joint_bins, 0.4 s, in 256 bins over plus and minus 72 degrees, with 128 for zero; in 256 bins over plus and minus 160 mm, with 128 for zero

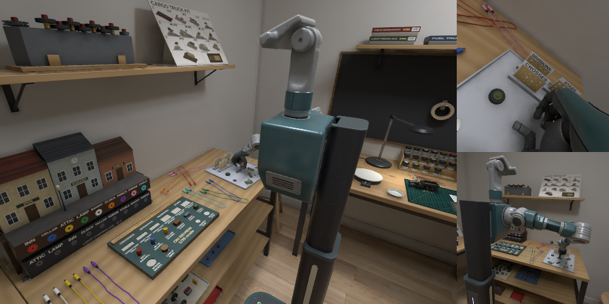R joints 19 83 -52 99 45 -28 47, 465 -438 30, 0 0 -100, 99 -11 0, 14, tips 17 27 106, 18 67 107, 6 44 74, -10 40 66, -21 39 60. Torso joints 745. Base. Camera -118 651 680, 48 -78 -40, -85 -53 2

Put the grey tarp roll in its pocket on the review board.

125 124 128 124 119 130 134 37 128 128 128 128 128 128 128 128 128 128 128 128 128 128 128 128 128 128 128
